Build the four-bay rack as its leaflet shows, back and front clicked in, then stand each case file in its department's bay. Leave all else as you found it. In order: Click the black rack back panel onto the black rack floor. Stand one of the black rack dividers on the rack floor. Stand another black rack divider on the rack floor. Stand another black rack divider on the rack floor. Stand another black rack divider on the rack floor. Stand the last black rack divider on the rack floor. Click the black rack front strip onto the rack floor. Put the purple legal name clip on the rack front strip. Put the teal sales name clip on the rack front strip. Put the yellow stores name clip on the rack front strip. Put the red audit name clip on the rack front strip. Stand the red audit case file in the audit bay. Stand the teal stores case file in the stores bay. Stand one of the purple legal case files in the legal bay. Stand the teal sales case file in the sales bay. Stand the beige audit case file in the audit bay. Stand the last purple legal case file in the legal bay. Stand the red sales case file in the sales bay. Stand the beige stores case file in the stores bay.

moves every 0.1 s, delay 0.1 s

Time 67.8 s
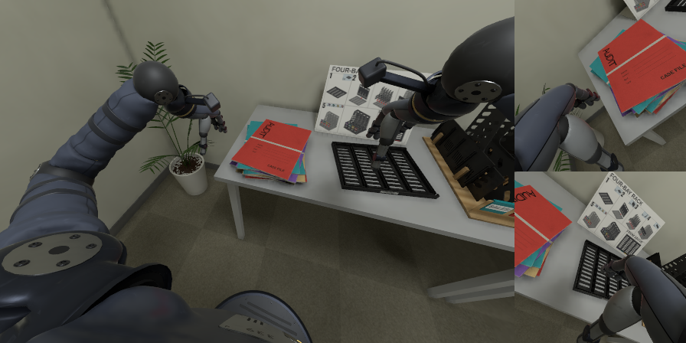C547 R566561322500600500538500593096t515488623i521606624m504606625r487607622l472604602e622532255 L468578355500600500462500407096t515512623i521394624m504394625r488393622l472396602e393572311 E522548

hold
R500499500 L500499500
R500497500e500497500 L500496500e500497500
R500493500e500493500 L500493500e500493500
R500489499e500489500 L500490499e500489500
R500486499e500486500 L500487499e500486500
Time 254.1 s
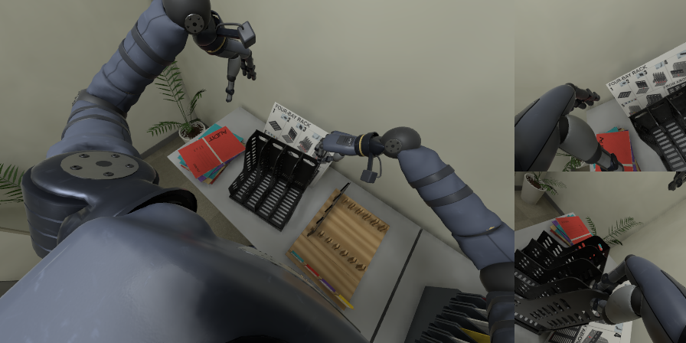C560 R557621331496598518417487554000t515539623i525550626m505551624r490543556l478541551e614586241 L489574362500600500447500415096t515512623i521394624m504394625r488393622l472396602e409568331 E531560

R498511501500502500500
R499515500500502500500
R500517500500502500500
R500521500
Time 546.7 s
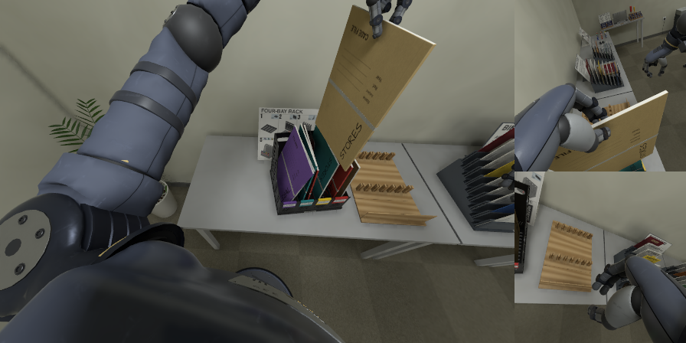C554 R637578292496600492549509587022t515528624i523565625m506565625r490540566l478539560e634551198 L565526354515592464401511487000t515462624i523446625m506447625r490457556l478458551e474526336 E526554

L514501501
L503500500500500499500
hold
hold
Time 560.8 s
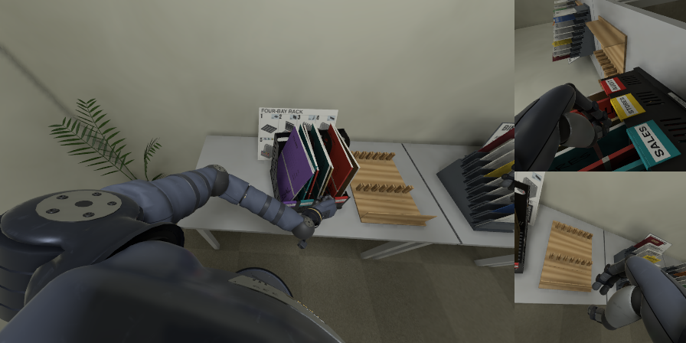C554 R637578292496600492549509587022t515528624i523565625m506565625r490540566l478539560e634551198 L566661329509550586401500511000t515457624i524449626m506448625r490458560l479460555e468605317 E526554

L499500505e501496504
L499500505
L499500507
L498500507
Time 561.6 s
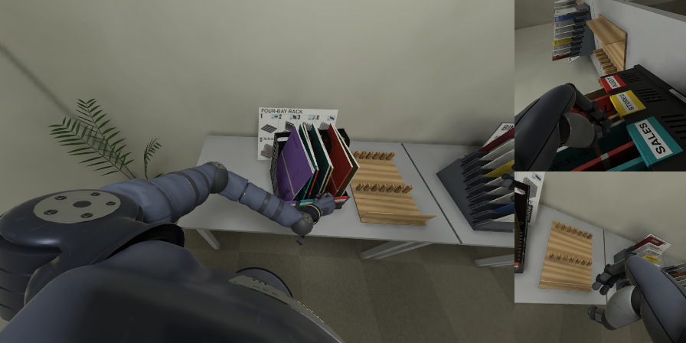C554 R637577292496600492549509587022t515528624i523565625m506565625r490540566l478539560e634551198 L566661331510550586401500511000t515457624i524449626m506448625r490458560l479460555e468604319 E526554

L501500483
L502499483
L501499489i499502499
L500500497
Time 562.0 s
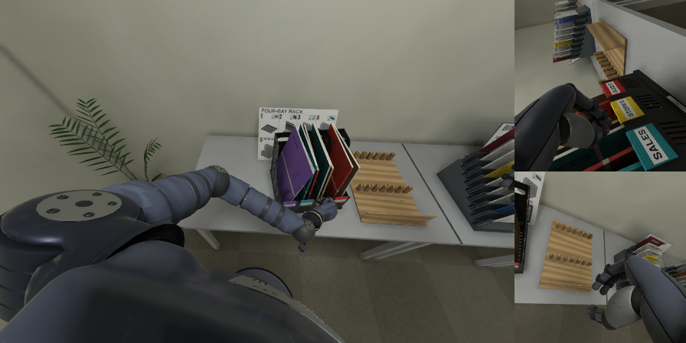C554 R637578292496600492549509587022t515528624i523565625m506565625r490540566l478539560e634551198 L566661325509550586401500511000t515457624i524449625m506448625r490458560l479460555e469606316 E526554

hold
hold
hold
hold
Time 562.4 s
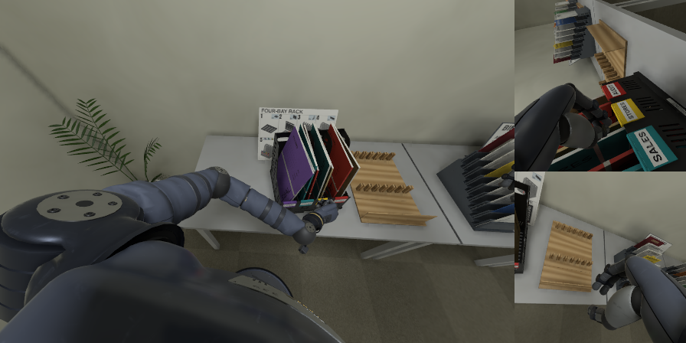C554 R637578292496600492549509587022t515528624i523565625m506565625r490540566l478539560e634551197 L566661324509550586401500511000t515457624i524449625m506448625r490458560l479460555e469606316 E526554

L499500506
L498500512
L498500515
L498499513501500500500
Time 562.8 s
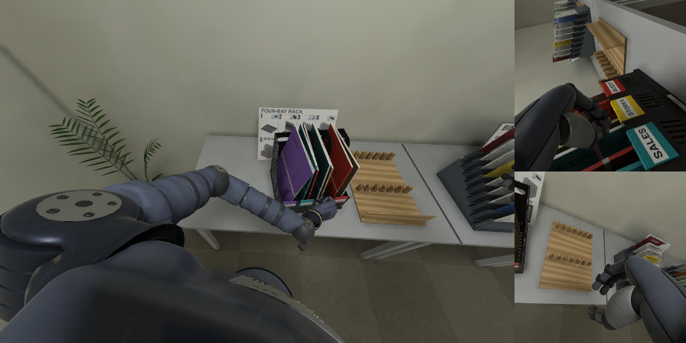C554 R637578292496600492549509587022t515528624i523565625m506565625r490540566l478539560e634551198 L566661328509550586401500511000t515457624i524449625m506448625r490458560l479460555e468606317 E526554

L499499508
hold
hold
hold
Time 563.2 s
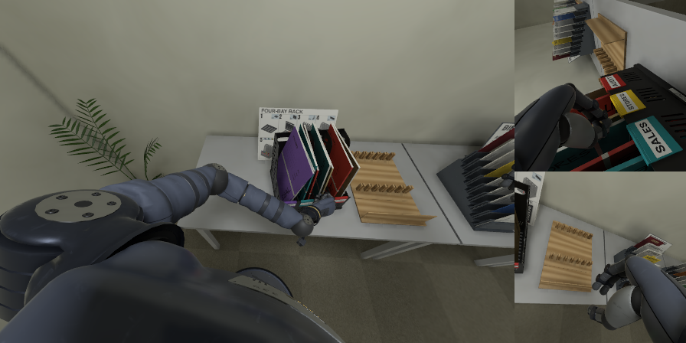C554 R637578292496600492549509587022t515528624i523565625m506565625r490540566l478539560e634551198 L566660330509549587401500511000t515457624i524449625m506448625r490458560l479460555e468605318 E526554

hold
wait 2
L500501500
hold
hold
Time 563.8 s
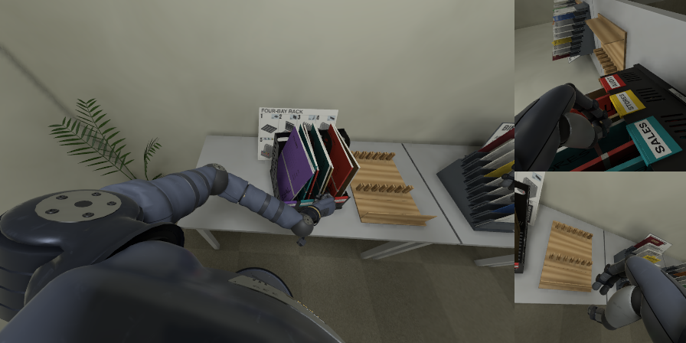C554 R637578292496600492549509587022t515528624i523565625m506565625r490540566l478539560e634551198 L566661330509549587401500511000t515457624i524449625m506448625r490458560l479460555e468605318 E526554

hold
L499500501
L499500503
L499500505
L499499507e500495504
L498499509
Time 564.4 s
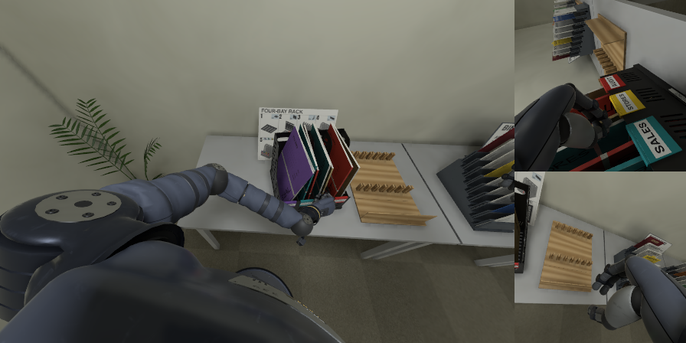C554 R637577292496600492549509587022t515528624i523565625m506565625r490540566l478539560e634551198 L566661331510549586401500511000t515457624i524449625m506448625r490458560l479460555e467605318 E526554

L498499511500499500500
L498500513
L499500500500500500500
hold
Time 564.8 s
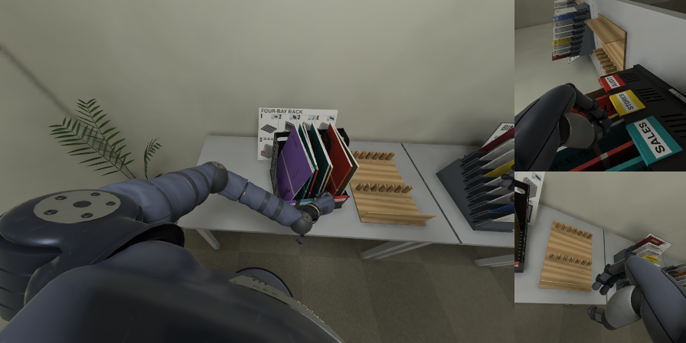C554 R637578292496600492549509587022t515528624i523565625m506565625r490540566l478539560e634551198 L566661333510550586401500511000t515457624i524449625m506449624r490458560l479460555e467604319 E526554

L500500499500500500500
L500500501
hold
hold
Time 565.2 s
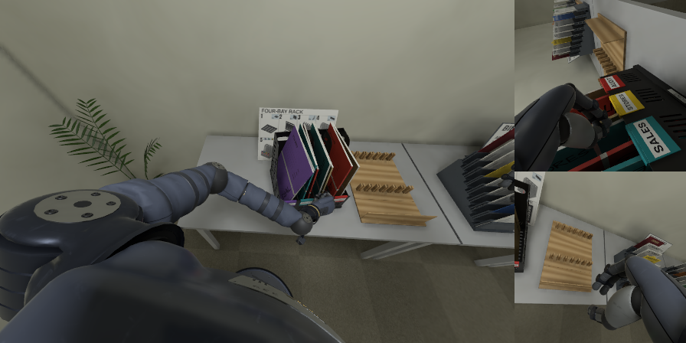C554 R637578292496600492549509587022t515528624i523565625m506565625r490540566l478539560e634551197 L566661331510550586401500511000t515457624i524449625m506448625r490458560l479460555e467604318 E526554

L501499490
L501499481t500498499
L498499477t500506501i501494501m501493501r500501501l500500501
L493497477t500522502i501479502m501478502r500502503l500501502
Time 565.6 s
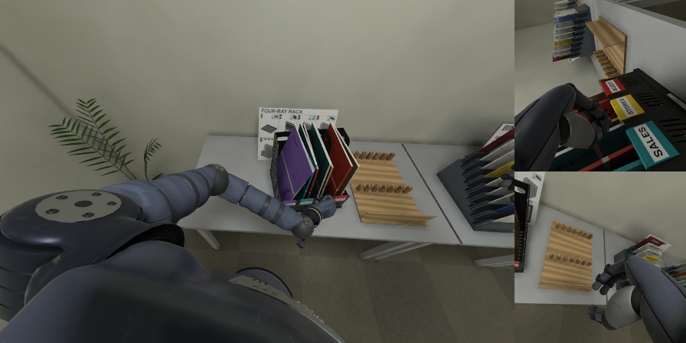C554 R637578292496600492549509587022t515528624i523565625m506565625r490540566l478539560e634551197 L566661327510550586401500511000t515457624i524449625m506448625r490458560l479460555e468606317 E526554

L482493480t500532501i500471501m500474501r500502504l500501504e489502501
L470490484t500527500i499475500m500476500l500501504e479499506
L463487487i499484499m500485499r500500502l500500502e472498507
L460486487t500506499i499492499r500500502l501500501e470498505
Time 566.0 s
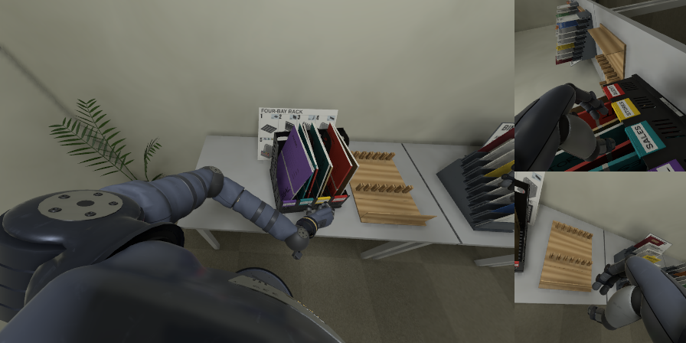C554 R637578292496600492549509587022t515528624i523565625m506565625r490540566l478539560e634551198 L558658319510550586401500511046t515485625i524423627m506423626r490460564l478461558e463607317 E526554

L460486487m500497499e470497504
L461486487r500499501e470497503
L461486487e471496502
L461486488
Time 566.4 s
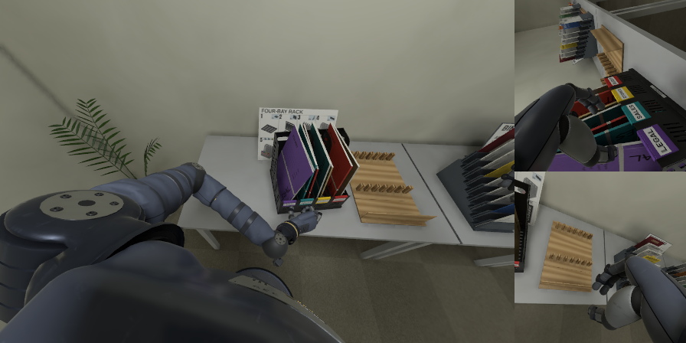C554 R637578292496600492549509587022t515528624i523565625m506565625r490540566l478539560e634551198 L541652313510550586401500511060t515490624i524416626m507416625r490460566l479461559e449605320 E526554

L461486488
L463487488
L469489489
L477492492
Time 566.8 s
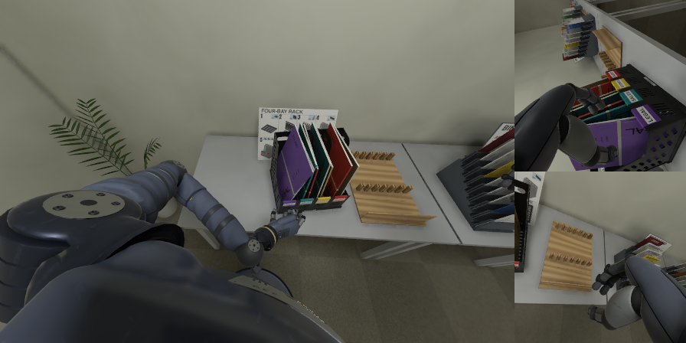C554 R637578292496600492549509587022t515528624i523565625m506565625r490540566l478539560e634551197 L524646307510550586401500511060t515490624i523415626m507416625r490460566l479461559e435603319 E526554

L488496496e493497500
L497499499
hold
hold
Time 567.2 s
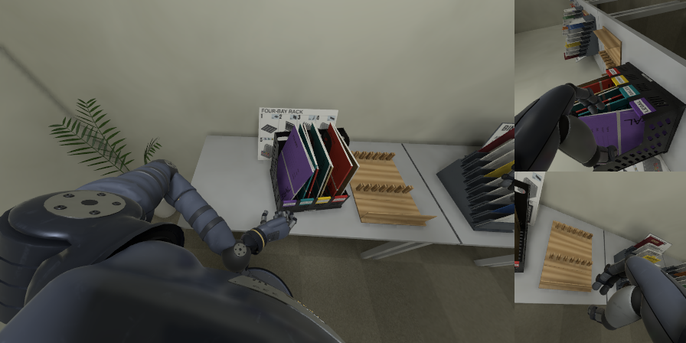C554 R637578292496600492549509587022t515528624i523565625m506565625r490540566l478539560e634551198 L518643305510550586401500511060t515490624i523415626m507416625r490460566l479461559e430602319 E526554

L500500500500499500500
hold
hold
hold
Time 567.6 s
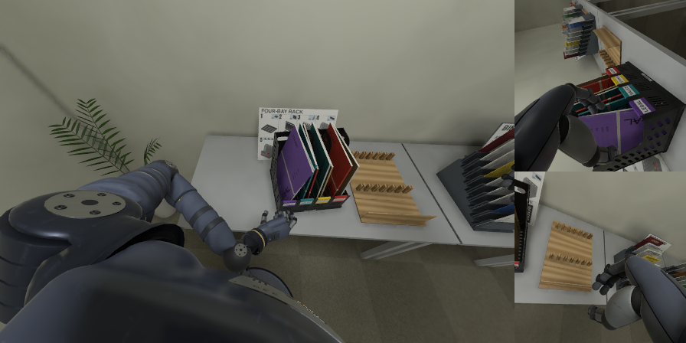C554 R637578292496600492549509587022t515528624i523565625m506565625r490540566l478539560e634551198 L518643305509550586401500510060t515490624i523415626m507416625r490460566l479461559e431602319 E526554

L500500500
hold
hold
hold
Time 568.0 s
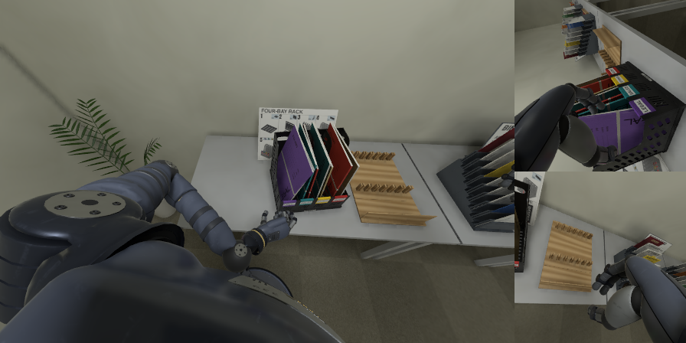C554 R637578292496600492549509587022t515528624i523565625m506565625r490540566l478539560e634551198 L518643305509550586401500510060t515490624i523415626m507416625r490460566l479461559e431602319 E526554

hold
hold
hold
hold
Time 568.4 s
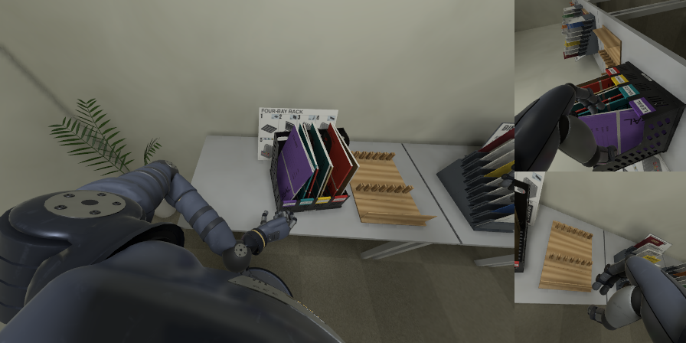C554 R637578292496600492549509587022t515528624i523565625m506565625r490540566l478539560e634551198 L518643305509550586401500510060t515490624i523415626m507416625r490460566l479461559e431602319 E526554

done
